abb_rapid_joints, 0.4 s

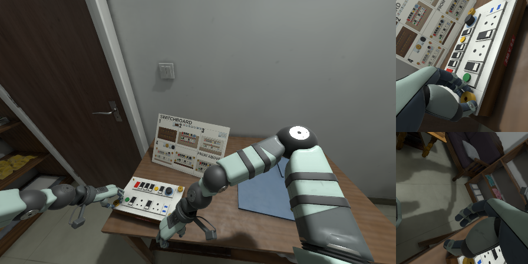R joints 113 29 67 132 31 -4 -82, 300 18 880, -1 0 -100, -12 99 0, 35, tips 13 16 105, 20 63 106, 5 63 105, -8 34 55. L joints 135 37 5 107 -8 -17 -78, 492 241 846, 0 0 -100, -58 81 0, 16, tips 15 -26 104, 20 -54 105, 5 -56 104, -9 -34 53. Torso joints 663. Base. Camera 138 -20 1413, 78 -21 -59, -26 -97 0
T_ROB_R: MoveAbsJ [113.1,28.9,67.1,132.2,31.2,-4.1,-82.4], vmax, fine, tool0;
T_ROB_R: g_MoveTo 34.7;
T_ROB_R: Set_thumb [12.7,15.6,104.6];
T_ROB_R: Set_index [20.3,63.0,105.8];
T_ROB_R: Set_middle [5.4,62.8,105.3];
T_ROB_R: Set_ring [-8.2,33.8,55.0];
T_ROB_L: MoveAbsJ [135.2,36.7,4.8,106.9,-8.0,-16.6,-77.8], vmax, fine, tool0;
T_ROB_L: g_MoveTo 16.2;
T_ROB_L: Set_thumb [15.2,-26.2,103.7];
T_ROB_L: Set_index [19.9,-54.0,104.8];
T_ROB_L: Set_middle [4.8,-56.1,104.3];
T_ROB_L: Set_ring [-8.7,-34.0,53.2];
Set_torso [663.3];
Set_base [0.0,0.0,0.0];

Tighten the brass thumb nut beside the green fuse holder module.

T_ROB_R: MoveAbsJ [113.0,28.9,67.0,132.1,31.2,-4.1,-82.5], vmax, fine, tool0;
T_ROB_R: g_MoveTo 34.5;
T_ROB_R: Set_thumb [13.0,15.8,104.5];
T_ROB_R: Set_index [20.3,63.1,105.8];
T_ROB_R: Set_middle [5.4,62.9,105.3];
T_ROB_R: Set_ring [-8.2,34.0,55.0];
T_ROB_L: MoveAbsJ [120.6,26.1,5.6,78.2,-24.1,-62.1,-108.9], vmax, fine, tool0;
T_ROB_L: g_MoveTo 1.2;
T_ROB_L: Set_thumb [12.5,-40.7,99.5];
T_ROB_L: Set_index [18.9,-47.0,102.8];
T_ROB_L: Set_middle [4.7,-50.1,102.3];
T_ROB_L: Set_ring [-8.7,-34.0,50.0];
Set_base [0.1,0.0,0.0];
